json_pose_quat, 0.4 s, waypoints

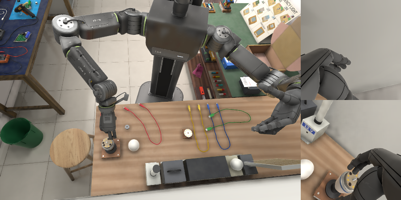R 558 -171 173, -1 0 -100, 96 28 -1, 54, tips 13 6 105, 20 73 106, 5 73 105, -8 34 55, -18 33 50. L 540 237 563, 15 -98 10, -94 -11 33, 81, tips 13 10 103, 18 -89 104, 3 -89 105, -11 -90 102, -24 -88 86. Base. Camera 767 1 898, -48 -6 -88, -22 97 6
{"right": {"position": [0.558, -0.171, 0.173], "rotation": [0.002, -0.601, -0.799, 0.002], "gripper": 0.054, "thumb": [0.013, 0.006, 0.105], "index": [0.020, 0.073, 0.106], "middle": [0.005, 0.073, 0.105], "ring": [-0.008, 0.034, 0.055], "little": [-0.018, 0.033, 0.050]}, "left": {"position": [0.540, 0.237, 0.563], "rotation": [0.573, 0.575, -0.344, 0.472], "gripper": 0.081, "thumb": [0.013, 0.010, 0.103], "index": [0.018, -0.089, 0.104], "middle": [0.003, -0.089, 0.105], "ring": [-0.011, -0.090, 0.102], "little": [-0.024, -0.088, 0.086]}, "base": [0.000, 0.000, 0.000]}

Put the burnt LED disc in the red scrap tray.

{"right": {"position": [0.612, -0.190, 0.156], "rotation": [0.000, -0.602, -0.799, 0.000], "gripper": 0.055, "thumb": [0.013, 0.005, 0.105]}, "left": {"rotation": [0.572, 0.575, -0.345, 0.472]}}
